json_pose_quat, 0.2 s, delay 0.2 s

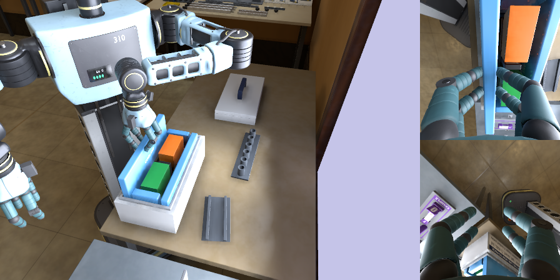R 364 -339 189, 0 0 -100, -100 6 0, 41, tips 19 -29 131, 19 29 131, -19 29 131, -19 -29 131. L 305 -20 176, -1 -1 -100, 78 63 -1, 15, tips 18 15 130, 19 -16 130, -19 -16 130, -19 15 130. Base. Camera 913 -236 735, -60 45 -66, 60 80 0
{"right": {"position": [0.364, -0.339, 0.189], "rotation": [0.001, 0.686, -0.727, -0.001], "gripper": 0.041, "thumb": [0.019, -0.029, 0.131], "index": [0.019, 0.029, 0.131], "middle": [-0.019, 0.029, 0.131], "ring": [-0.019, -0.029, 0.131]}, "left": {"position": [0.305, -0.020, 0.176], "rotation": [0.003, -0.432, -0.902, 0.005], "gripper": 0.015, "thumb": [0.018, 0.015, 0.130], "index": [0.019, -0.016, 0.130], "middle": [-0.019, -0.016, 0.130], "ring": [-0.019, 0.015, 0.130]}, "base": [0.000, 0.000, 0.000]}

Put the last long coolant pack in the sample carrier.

{"right": {"position": [0.363, -0.339, 0.189]}, "left": {"position": [0.303, -0.020, 0.139], "rotation": [0.000, -0.431, -0.902, 0.006], "gripper": 0.000, "thumb": [0.019, -0.010, 0.116], "index": [0.019, 0.024, 0.102], "middle": [-0.019, 0.024, 0.102], "ring": [-0.019, -0.023, 0.104]}}
